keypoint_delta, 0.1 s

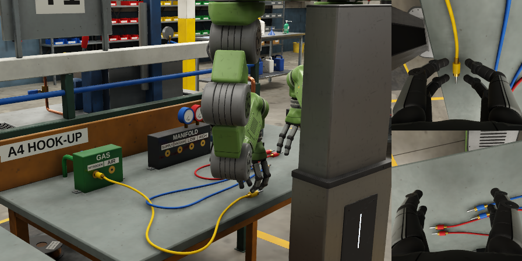R 366 516 1773, 0 100 0, -79 0 -62, 126, tips 18 -74 147, 18 74 147, -18 74 147, -18 -74 147. L 175 568 1518, 0 100 0, -65 0 76, 30, tips 19 23 147, 18 -23 147, -18 -23 147, -18 23 147. Base. Camera 609, 0 25 97, 100 0 0

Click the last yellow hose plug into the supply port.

R500500500 L498522497503500498497501504t500501500i500500500m500500500r500500500 B500500500
